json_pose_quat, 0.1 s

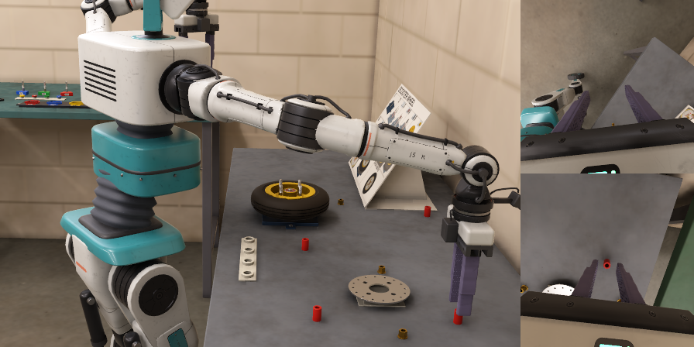R 286 -747 893, 0 0 -100, -59 -81 0, 40. L 390 337 1151, 0 0 -100, 100 6 0, 76. Base. Camera -688 -1435 1486, 57 76 -30, 81 -59 2
{"right": {"position": [0.286, -0.747, 0.893], "rotation": [0.001, -0.950, 0.312, 0.000], "gripper": 0.040}, "left": {"position": [0.390, 0.337, 1.151], "rotation": [0.000, -0.686, -0.727, 0.000], "gripper": 0.076}, "base": [0.000, 0.000, 0.000]}

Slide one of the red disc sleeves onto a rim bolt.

{"right": {"position": [0.286, -0.746, 0.881], "rotation": [0.000, -0.950, 0.312, 0.000]}}
